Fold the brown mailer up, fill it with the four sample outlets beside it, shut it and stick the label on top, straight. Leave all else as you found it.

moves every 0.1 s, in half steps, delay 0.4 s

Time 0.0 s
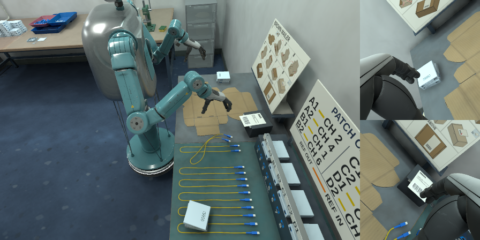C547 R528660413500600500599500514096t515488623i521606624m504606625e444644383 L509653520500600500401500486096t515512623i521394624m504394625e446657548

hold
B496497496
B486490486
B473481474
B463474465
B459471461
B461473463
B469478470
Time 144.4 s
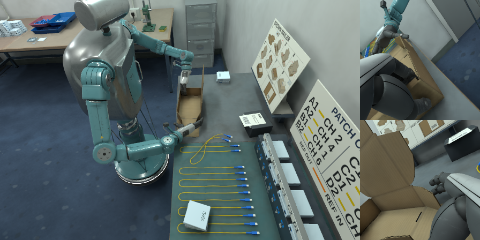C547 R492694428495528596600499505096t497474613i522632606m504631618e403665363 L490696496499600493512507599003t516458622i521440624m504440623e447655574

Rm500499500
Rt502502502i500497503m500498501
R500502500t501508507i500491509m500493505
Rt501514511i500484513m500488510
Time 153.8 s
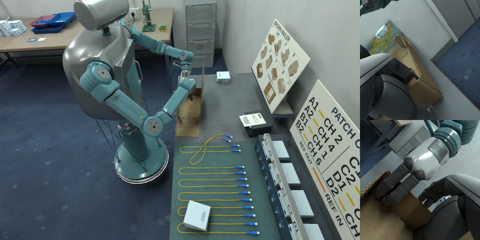C547 R503688482514596522516476596081t515499624i521595625m504596625e451663393 L490697496499600493512507599016t515469624i521437626m504437625e447655574

R499538486
Ri501485501
Li500502499
hold
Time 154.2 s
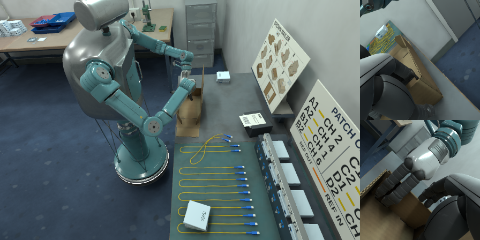C547 R503688482514596523516475596082t515499624i521596625m504596625e451663393 L490697496499600493512507599016t515469624i521437626m504437625e447655574

Rm501486499 Li501502499
hold
R499536486
R498526487i501485502m501485500
R499514492
R499504494 Lm500502500
R498498498i500488501
R498498500i500493500m500498500 Li500499500
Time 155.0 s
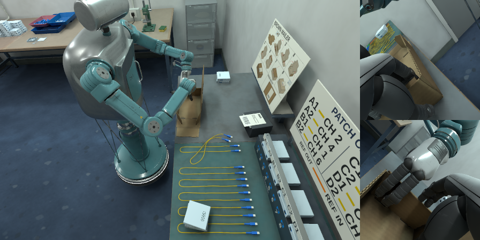C547 R503688482514596522516476596081t515499624i521595625m504595625e451663393 L490697496499600493512507599016t515469624i522437625m504437625e447655573

R498500498i500497500m499502500
R499506494i500500499m499509500
R501512494i500501499m499511500
R499518494i500502499m500509500 Lm500501499
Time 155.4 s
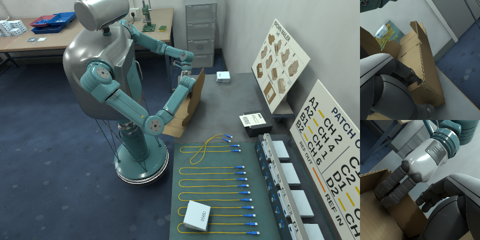C547 R503686481513597518517480596069t515499624i521584627m505582625e453661394 L490697496499600493512507599015t515469624i521439625m504438626e447655574

R499524494i500502500m500505500
R499528492i500502500
R499528492
R499520494i500497501
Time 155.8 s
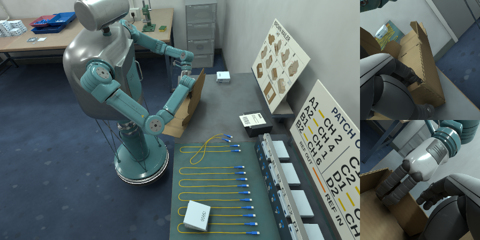C547 R503687481513598518517480597076t515499624i521589625m504592625e453661393 L490696496499600493512507599015t515469624i522438625m504438626e447655574

R499514494
Lm500503499
Ri500495501
Lm500504499
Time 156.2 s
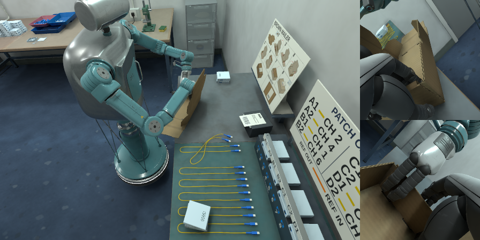C547 R503691480512598517517481597080t515499624i521595625m504594625e452662393 L490697496499600493512507599016t515469624i522438625m504436626e447655574

Ri500494501
Ri501493501
hold
Lt500497500i500501501m500503499
R500504500i500493501 Lt500495500i500503500m500501499
R499502506 Li500504500
R500500510i500493501 Lt500495500i500505500
R500498512 Lt500496500i500504500m500501500
R502496513i500497500 Lt500496500i500499500
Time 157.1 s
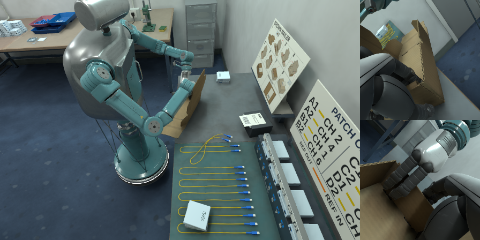C547 R503692480512598517517481597080t515499624i521595625m504594625e451663393 L490697496499600493512507599014t515467624i522439625m504436626e447655573

R501496514i500499500 Lt500496498i499504498m500502499
R501496514i500504499 Lt501485494i499511496m500506498
R501496514i500506499 Lt502480492i499515495m500508497
R502496513
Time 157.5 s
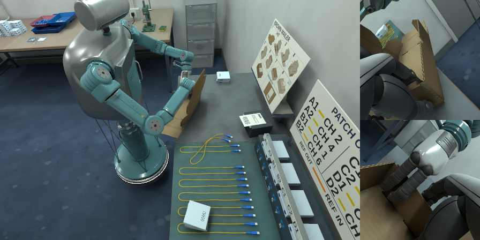C547 R503692482512598517517482597077t515499624i521589626m504594625e452662395 L490697496499600493512507599009t515463625i522442626m504436625e447655574

R500492510 Lt503481492
R501480504i500501500
R500466500
R499462494
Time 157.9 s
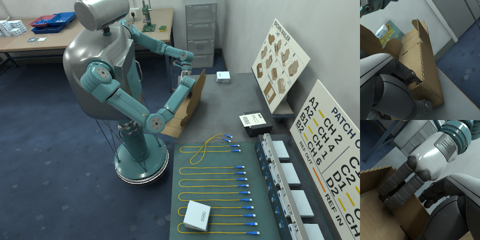C547 R503690485512598517517481597080t515499624i521593625m504594625e454662398 L490697496499600493512507599005t515461624i522444625m504438625e447655574

R500466490
R499480482
R498490477
R497498483
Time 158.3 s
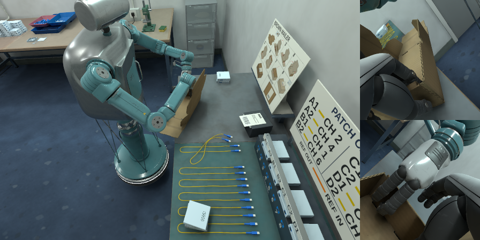C547 R503685486512598517517481597080t515499624i521594625m504594625e455661398 L490697496499600493512507599005t515461624i522444625m504438625e447655574

hold
hold
hold
hold
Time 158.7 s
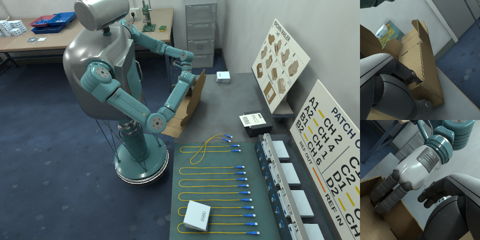C547 R503681481512598517517481597080t515499624i521594625m504594625e455659394 L490697496499600493512507599005t515461624i522444625m504438625e447655574

hold
R500498500 L498500500
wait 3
R496500501 L494500501500496500500
R489500502 L489500502500490500500
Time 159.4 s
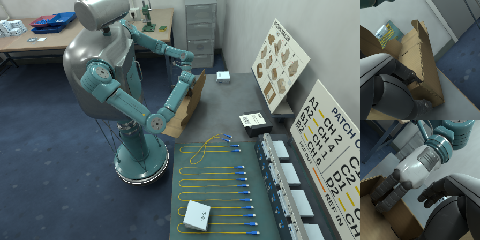C547 R503681481512598517517481597080t515499624i521594625m504594625e455659394 L490697496499600493512507599005t515461624i522444625m504438625e447655574

R485500503 L486500501500488500500
R483500505 L481500503500486500500t504481492
R481502505 L481500503500484500500
R479500502500498500500 L479500502500482500500
R479500502 L477500502500482500500
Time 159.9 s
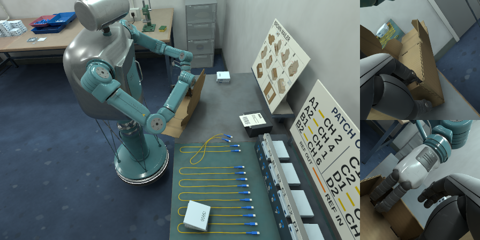C547 R501681482512598517517481597080t515499624i521594625m504594625e455660394 L488697496500600493507507599005t515461624i522444625m504438625e445655575

R480500500 L477500502500482500500
R480500500 L477500502500482500500
R482500501 L480500500500482500500
R484502501500496500500 L480500498500484500500e483496513
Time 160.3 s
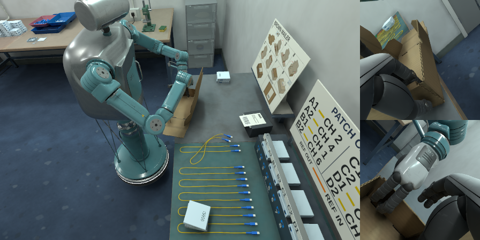C547 R497681482512598517516481597080t515499624i521594625m504594625e453661394 L484697497500600493495507600005t515461624i522444625m504438625e440655579

R487500502500494500500 L482500499500486500500
R491500503500492500500 L486500499500488500500
R493500503500492500500 L488500500500488500500
R495500503500494500500
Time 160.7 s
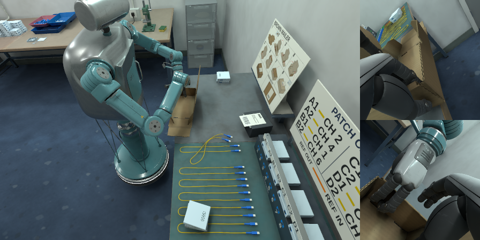C547 R493681483512598517516481597080t515499624i521594625m504594625e452662393 L480697497501600493484507598005t515461624i522444625m504438625e436655581

hold
Lt504480492i498514494m501507497
Lt505477490i498516493m501508496
R500502500 Lt505476489i498517492
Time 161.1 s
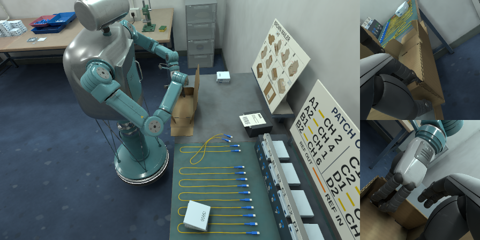C547 R491682483511598517511481598080t515499624i521594625m504594625e452662392 L477697497502600493474507596005t515461624i522444625m504438625e433655583

R500512500 Lt504480492i499514494m500507497
R500524500500498500500 Lt504484494i499511495m500505498
R502522500 Lt503491497i499507497m500503499
R500516500 Lt503492498i498506498m500502500
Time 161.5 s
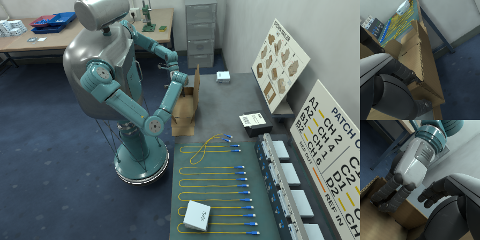C547 R491681483511598518510481598080t515499624i521594625m504594625e452662393 L477697497502600493474507596005t515461624i522444625m504438625e433655583

R500512500 Lt503493498i499506498
R500512498 Li499505498m500502499
R501514496 Lt503493498
R499516494
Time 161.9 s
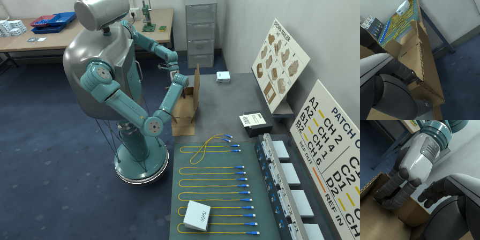C547 R491685483511598518509481598080t515499624i521594625m504594625e451663393 L477697497502600493474507596005t516461624i522444625m504438625e433655583

R499520494 Lt502494498i500505499m500502499
R501522494i500498501
Rm500496501
Rm500495501
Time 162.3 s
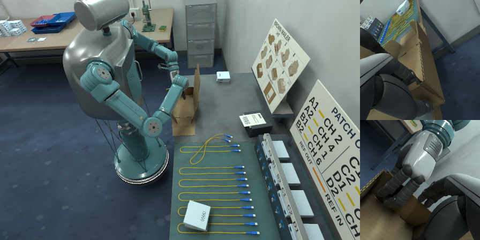C547 R491686483511598519509480598081t515499624i521595625m504596625e450663392 L476697497502600493474507596007t516462624i521443625m504438625e433655583

Ri500496501 Li499504498
Ri500495501m500494501
Rm500493501 Lt502495499i500503499m500501500
R499520496i500495501 Lt501499500i500501500
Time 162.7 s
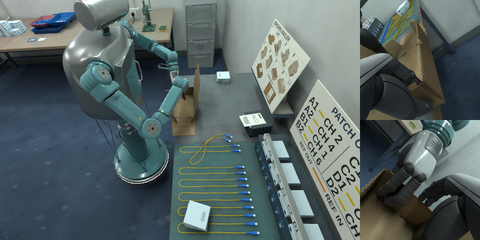C547 R491687483512597521508478597083t515499624i521597625m504598625e449664391 L476697497502600493474507596007t515463624i521443626m504438625e433655583

Ri500495501m500493501 Lt500501500i501500500m500499500
R499522494m500492501 L500500498t500501500i500499500m500499500
R501524494i500495500m501492501 Lt500502500i500498500m500498500
R501526494 L502500498t500502500i500497500m500497500
R499528492i500495500m501491501 L502500498t501507500i500493500m500494500
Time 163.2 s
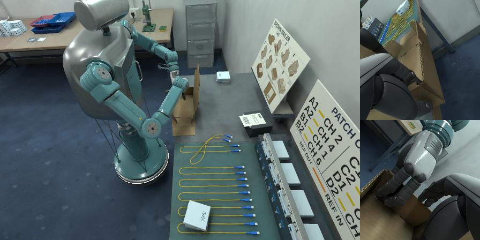C547 R491687483512597521508478597082t515499624i521596625m504597625e449664391 L476697497502600493474507596008t515463624i521443626m504437625e433655583

R499530492i500495501 L502500498t501509500i500492500m500494500
Lt500507500m500497500
R499530492 Lm500501500
R499532492m501490502
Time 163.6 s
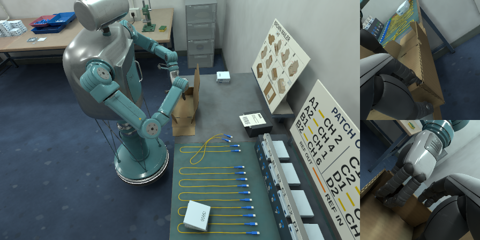C547 R491687483512597522508477597081t515499624i521594625m504596625e449664391 L476697496502600493474507596013t515466625i521440626m504435625e433656583

Lm500502500
Rm501489502
hold
Rm501488501
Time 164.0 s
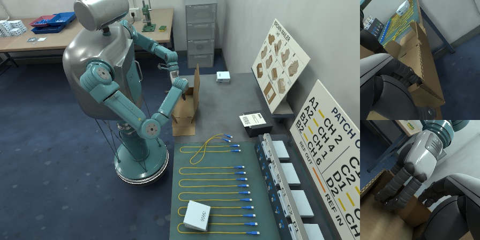C547 R491687483513597523508476597081t515499624i521595625m504596625e448664391 L476696496502600493474507596026t515473625i521433626m504431625e433656583

hold
Rm501488501
Rm501487501
hold
L504502501
Ri501495501
Rm501486501
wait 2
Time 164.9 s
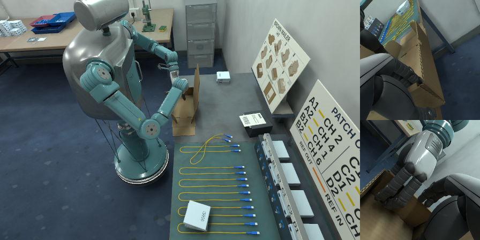C547 R491687483513596523508475597081t515499624i521594625m504596625e448664390 L476696496502600493474507596026t515473625i521433626m504433625e433656583

Rm501486501
Ri500496501m501486501 L502482500
Rm501486501 L502450500
L496430499500502500500
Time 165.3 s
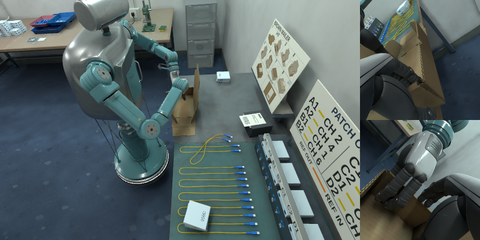C547 R491687483513596523508475597081t515499624i521594626m504596625e448664390 L477697496502600493474507596026t515473625i521433626m504433625e433656583

Rm501486501 L484430499501508496500
Ri500497500 L464450499502516490500
L443478500501524482500
L435508498502526480500
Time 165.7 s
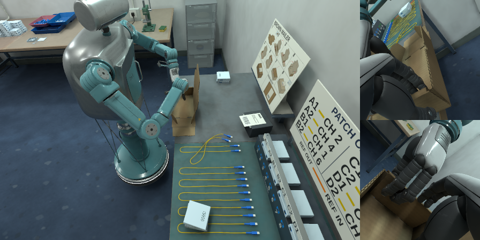C547 R491687483513596523508475597080t515499624i521593626m504595625e448664390 L476688496503600493474507596026t515473625i521433626m504433625e435653584

Ri500498500 L443526500503524484500
L465538500502516490500
Ri500499500 L492542499501508494500
L510536500
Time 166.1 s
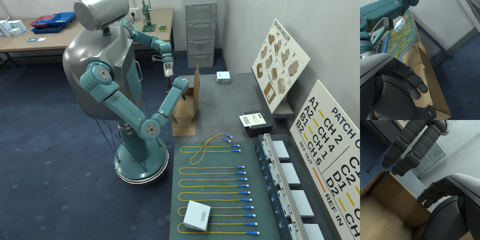C547 R491687483513596523508475597080t515499624i521593626m504594625e448664390 L466682496513599493490508599026t515473625i521433626m504433625e432650588

L518518499
Ri500499501 L520506500
Ri500500501 L518502501
L512502502
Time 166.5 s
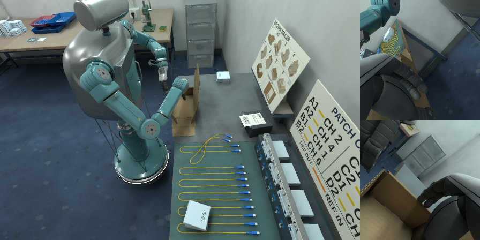C547 R491687483513596523508475597080t515499624i521593625m504594625e448664390 L462689496518598494498507600026t515473625i521433626m504433625e428651589

hold
Ri500499500 L504500501
hold
hold
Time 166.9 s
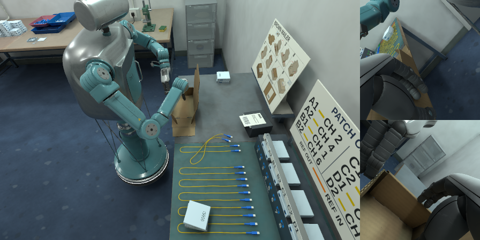C547 R491687483513596523508475597080t515499624i521594626m504594625e448664390 L465690496518598493498507600026t515473625i521433626m504433625e429652588

R499534494
R499536494m501487501
R499538494
R499540494i500500499
Rm501488501
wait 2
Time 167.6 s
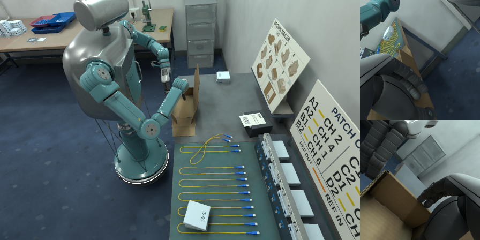C547 R491687483513596524508475597080t515499624i521594626m504594625e448664390 L465690496518598494498507600026t515473625i521433626m504432625e430652588

hold
hold
Rm501489502
Ri500501501
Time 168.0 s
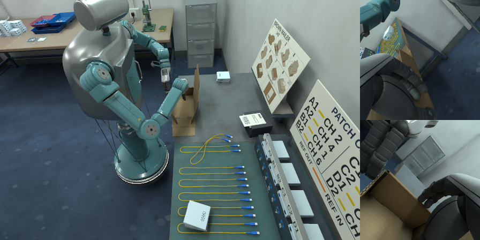C547 R491688483513596524508475596080t515499624i521594625m504594624e448665390 L465690496518598494498507600026t515473625i521433626m504432625e430652588

Rm501489503
L500498500
R499538494 L488488498
Ri500498500 L482472499500498502500
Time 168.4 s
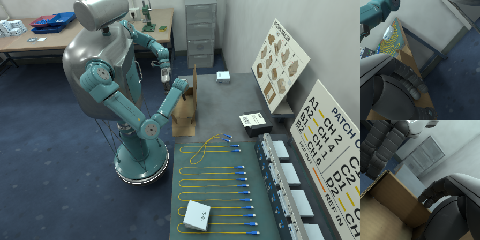C547 R491688483514596524508475596080t515499624i521594625m504594624e448665390 L465690496518598494498507600026t515473625i521433626m504432625e430652588

R499538496 L493456503
Rm500486502 L517452505499500506500
R499538496i500497501 L548468503499502516500
L569490498500502522500
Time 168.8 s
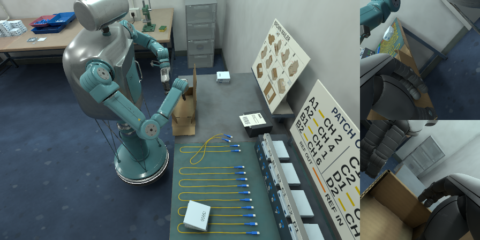C547 R491688483513596524508475596082t515499624i521596625m504596625e448665390 L464689496518598494498507600026t515473625i521433626m504432625e430651588

R501538494m501486502 L568512496500502522500
Ri501497500 L551532497499502516500
Ri501497500 L529550499499500508500
L512562502
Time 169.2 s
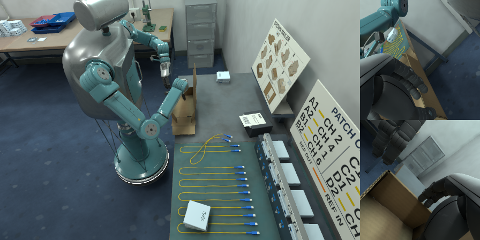C547 R491688483514596524508475596082t515499624i521596625m504595625e448665391 L467680496513599493497507600026t515473625i521433626m504432625e435649588

L504566503
L502560500
L502538500
hold
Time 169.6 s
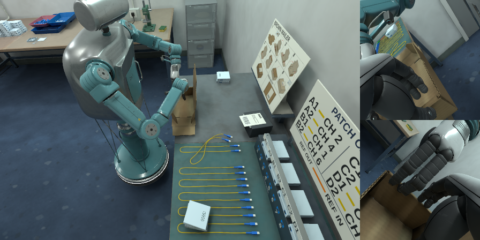C547 R491687484514596524508474596080t515499624i521594625m504594625e448665391 L477686495500600493497507600026t515473625i521433626m504432625e441651582

Ri500497500
L502500500
Ri500498500 Lt500496500i500504500m500503500
Lt500494500i500506500m500505500
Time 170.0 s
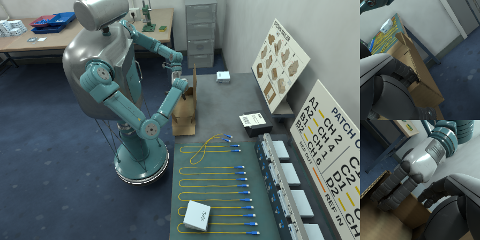C547 R491687484514596524508474596080t515499624i521594625m504594625e448665391 L477698495500600493497507600026t515473625i521433626m504432625e438655581

Rm501488502 Li500506500m500505500
Rm501489502 Lt500495500i500506500m500505500
Lt500495500i500506500m500505500
Lt500495500i500506500m500505500
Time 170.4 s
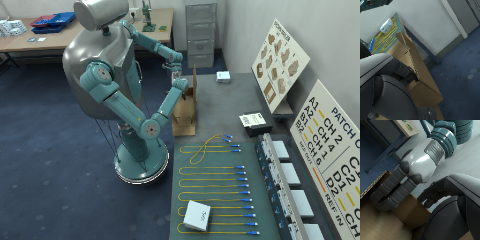C547 R491687484514596524508474596080t515499624i521594625m504594625e448665391 L477698495501600493497507600025t515473625i521433626m504433625e438655581

Lt500495500i500507500m500505500
Ri499499501 Lt500500499i500502500m500505500
Lt500500499m500503500
Rm501490502 Lt501486495i499510496m500503498
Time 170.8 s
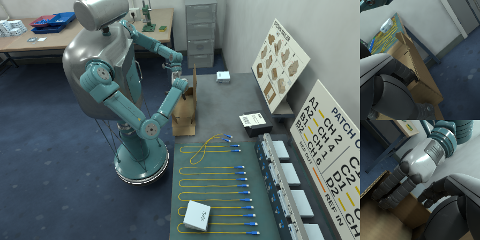C547 R491687484514596524508474596080t515499624i521594625m504594625e448665391 L477698495501600493497507600010t515466625i521442626m504440625e438655581

Lt503475491i498517493m500506496
Lt504468486i498521490m500509495
Ri500498500
Li499521490
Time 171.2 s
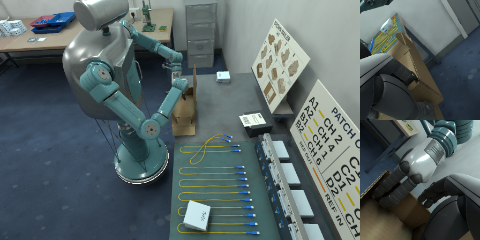C547 R491687484514596524508474596080t515499624i521594626m504594625e448665391 L477697495501600493497507600007t515466624i522444626m504443626e438655581

Lt504471487
Ri501499500
hold
Rm501491502
